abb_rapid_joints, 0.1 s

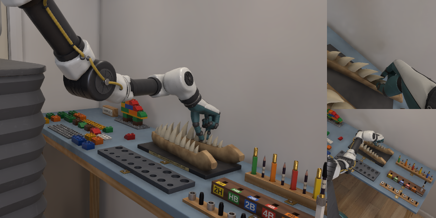R joints 35 -2 52 -21 -49 20, 645 -253 876, 5 -12 -99, 97 -23 8, 0, tips 15 37 123, 16 57 125, 6 44 64, -10 42 57, -22 41 52. Torso joints 448. Base. Camera -357 -817 1195, 79 58 -20, 60 -80 4
MoveAbsJ [35.2,-2.2,52.5,-20.8,-49.5,20.1], vmax, fine, tool0;
g_MoveTo 0.0;
Set_thumb [15.4,36.9,123.5];
Set_index [15.9,57.3,125.0];
Set_middle [6.4,44.3,64.2];
Set_ring [-10.0,42.4,57.2];
Set_little [-22.0,41.4,51.8];
Set_torso [447.9];
Set_base [0.0,0.0,0.0];

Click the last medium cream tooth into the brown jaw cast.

MoveAbsJ [35.2,-2.3,48.3,-22.7,-46.5,23.2], vmax, fine, tool0;
Set_thumb [20.3,73.6,103.7];
Set_index [23.9,20.5,102.5];
Set_middle [6.4,45.2,63.6];
Set_ring [-10.0,43.2,56.6];
Set_little [-21.7,41.4,51.9];
Set_base [0.0,0.2,0.0];
